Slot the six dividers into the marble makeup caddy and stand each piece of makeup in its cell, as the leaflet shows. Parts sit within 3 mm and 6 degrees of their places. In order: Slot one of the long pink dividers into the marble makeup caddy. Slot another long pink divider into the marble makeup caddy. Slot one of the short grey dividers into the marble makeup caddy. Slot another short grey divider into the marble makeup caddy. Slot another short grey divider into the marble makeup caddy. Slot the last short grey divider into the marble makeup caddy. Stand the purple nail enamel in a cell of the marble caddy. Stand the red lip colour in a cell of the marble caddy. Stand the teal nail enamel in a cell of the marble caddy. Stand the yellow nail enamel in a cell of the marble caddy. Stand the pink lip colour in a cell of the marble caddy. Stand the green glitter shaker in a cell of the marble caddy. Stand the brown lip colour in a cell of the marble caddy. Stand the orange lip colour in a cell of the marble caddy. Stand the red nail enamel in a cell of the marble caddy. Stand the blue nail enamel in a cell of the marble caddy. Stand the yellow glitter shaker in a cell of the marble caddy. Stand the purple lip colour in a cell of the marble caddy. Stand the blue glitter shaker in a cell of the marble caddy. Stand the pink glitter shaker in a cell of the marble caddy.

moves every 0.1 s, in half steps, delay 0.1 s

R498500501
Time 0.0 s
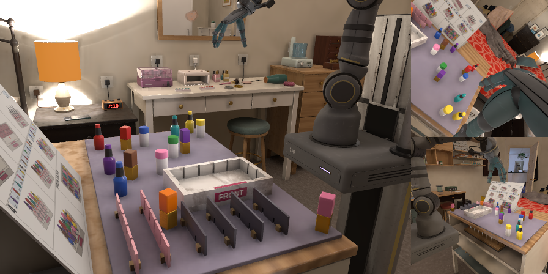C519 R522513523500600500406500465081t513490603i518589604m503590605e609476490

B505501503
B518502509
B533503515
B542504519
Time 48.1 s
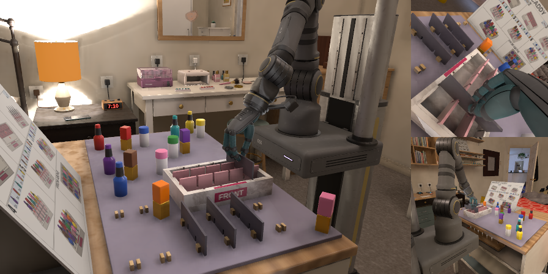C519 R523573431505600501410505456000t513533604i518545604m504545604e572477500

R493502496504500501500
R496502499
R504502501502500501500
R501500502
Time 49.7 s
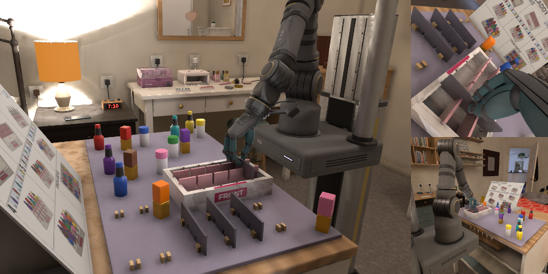C519 R523575430504600503410505456000t513533604i518545604m504545604e571478497

R500526500
R500518500
hold
hold
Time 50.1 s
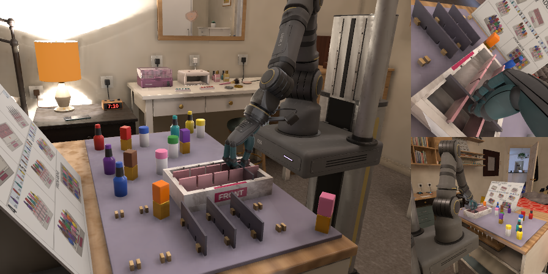C519 R524579430504600503410505456000t513533604i518545604m504545604e570479495

hold
Rt499502499i500497498m500498499
R499498502t500499500i500499500m500499500
R499490502i500501500m500501500
R498476501t500499500i500502500m500502500
R499458498t500498500i500502500m500503500
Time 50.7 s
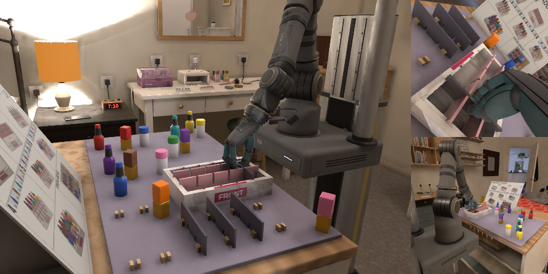C519 R524579430504600503410505456003t513532605i518547604m504546604e570479495

R499448490t500498500i500503500m500503500
R499454459500502500500t500492500i500507501m500507501
R498470422499502502500
R498488391499504502500m500505501
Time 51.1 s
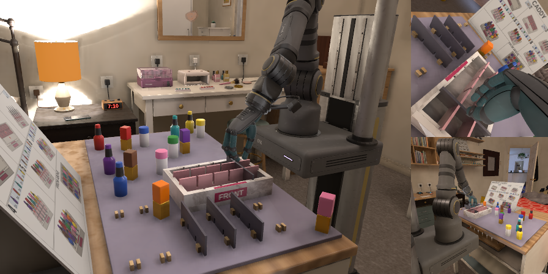C519 R524571426503600503410504457013t513527605i518552605m504552605e572478498

R499500378497504503500
R500504374495506503500i499501500
R500506376495506505500
R499508386
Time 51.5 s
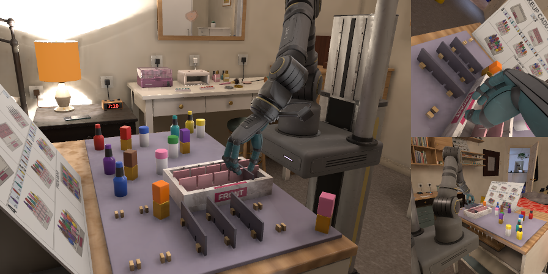C519 R523571406502600502409502459020t513523605i518555605m504555605e566483485

R499512403497504503500
R499520432
R500524461
R498518484
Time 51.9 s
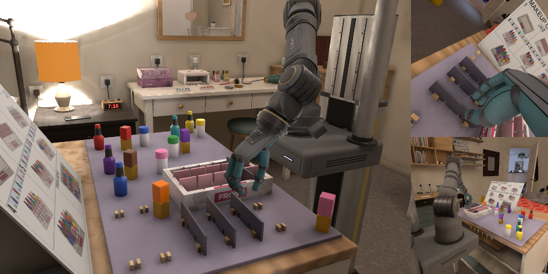C519 R524573390500600501408501461020t513523605i517555605m504555605e563492472

hold
hold
hold
R498516501
R496534501
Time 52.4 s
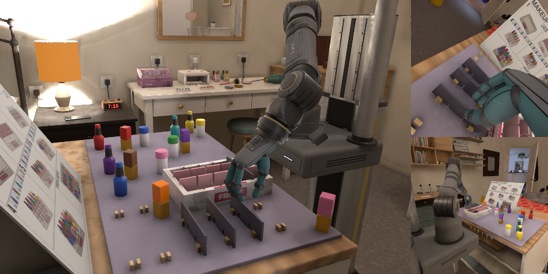C519 R523575388500600500408500461020t513523605i517555605m504555605e562494470

R496546501
R496542501
R499526502
hold
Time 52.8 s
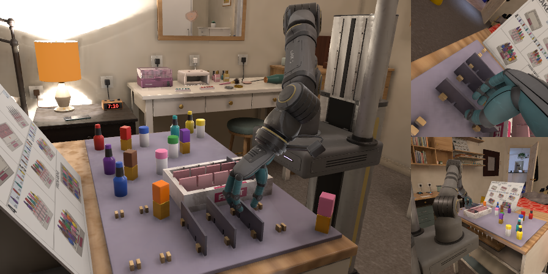C519 R523581388500600500408500461020t513523605i517555605m504555605e562496468

R499502502
hold
hold
Rt500506500i501497500m500495499
hold
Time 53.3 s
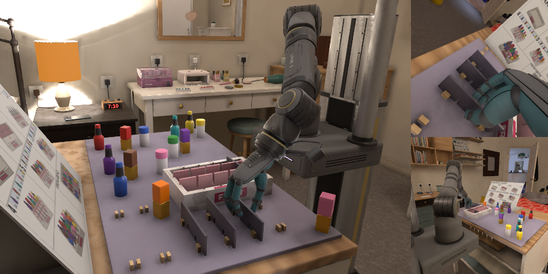C519 R523583388500600500408500461020t513523605i517555605m504555605e562497467

Rt500506500i501497500m500495499
Rt501507499i500497500m500495499
Rt501508499i500496500m500495499
Ri500496499m500495499
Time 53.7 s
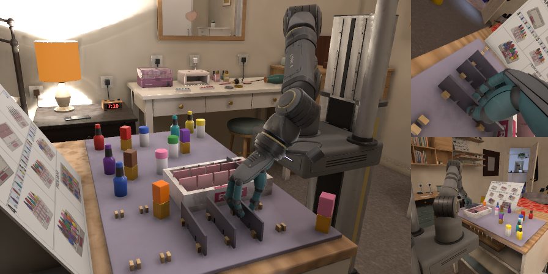C519 R523583388500600500408500461008t513530605i518551605m504549604e562497467

Rt500505499i499495499m500495499
Rt500506498i499495499
Rt500509497m500494498
Ri500494498m500493496
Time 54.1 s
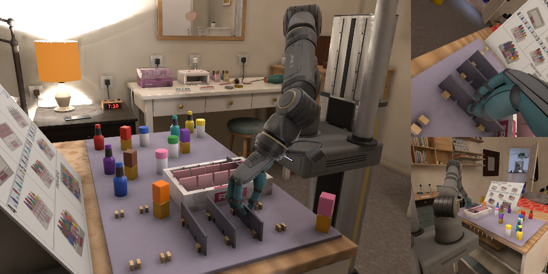C519 R523583388500600500408500461001t514533604i518547605m503546604e562497467

Rt500511496i500493497
Rt500512495i500493497
Rt500513495
R500496500
R500486500
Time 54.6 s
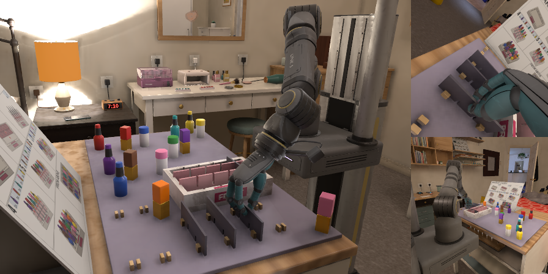C519 R523583388500600500408500461000t513533604i518545604m503545604e562497467

R500470500
R499452502
R498434507
R493420527500498500500
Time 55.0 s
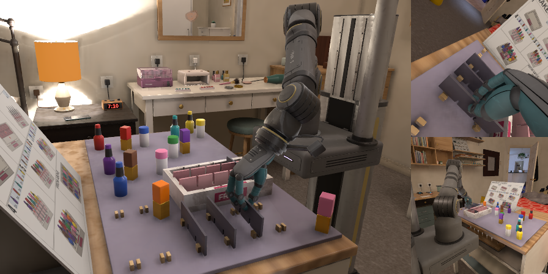C519 R523579388500600500408500461000t513533604i518545604m503545603e562495468

R487414551499494498500
R479428584499492496500
R475450608498490494500
R471472624500490494500
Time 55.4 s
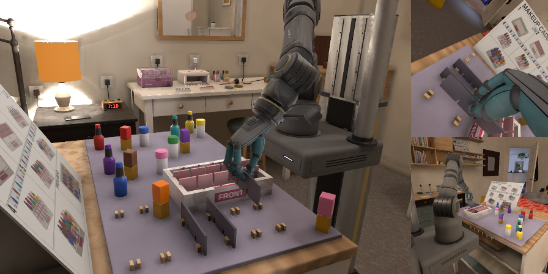C519 R521566395501600500409500459000t513533604i518545604m503545603e563487478

R470486628501490496500
R470498620501492496500
R476506604501494496500
R482516573
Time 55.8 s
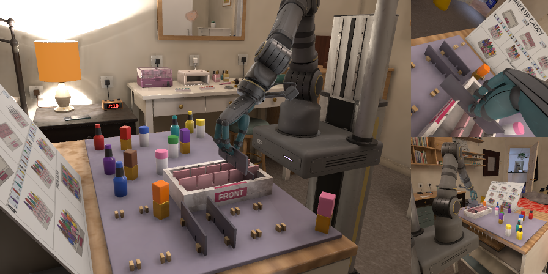C519 R517562416503600499412502453000t513533604i518545604m503545603e568479494

R489522544
R493518520
R496510507
hold
